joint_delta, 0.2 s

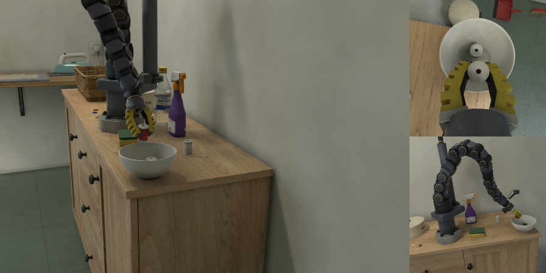R joints -34 14 16 35 -7 -13 142, 339 276 114, 43 51 -74, 76 -65 0, 16. Camera 1244 775 412, -90 -32 -29, -35 94 3

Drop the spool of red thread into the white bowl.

R491512510495484496494491
